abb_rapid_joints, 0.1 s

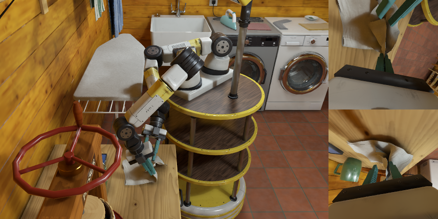R joints -49 102 63 96 -148 30 39, -56 553 60, -39 69 -60, -66 -67 -34, 40. L joints -41 -60 -128 89 -63 73 76, -151 622 79, -24 -33 -91, -58 -71 41, 2. Camera -846 1279 986, 59 -61 -53, -72 -70 1
T_ROB_R: MoveAbsJ [-49.2,102.4,63.0,95.8,-148.1,30.4,39.0], vmax, fine, tool0;
T_ROB_R: g_MoveTo 40.0;
T_ROB_L: MoveAbsJ [-41.3,-60.0,-127.7,89.3,-63.3,73.2,75.6], vmax, fine, tool0;
T_ROB_L: g_MoveTo 2.3;

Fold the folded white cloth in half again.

T_ROB_R: MoveAbsJ [-50.4,103.0,62.9,93.8,-147.9,29.5,38.7], vmax, fine, tool0;
T_ROB_L: MoveAbsJ [-41.3,-60.1,-127.7,89.3,-63.3,73.2,75.6], vmax, fine, tool0;
T_ROB_L: g_MoveTo 3.1;
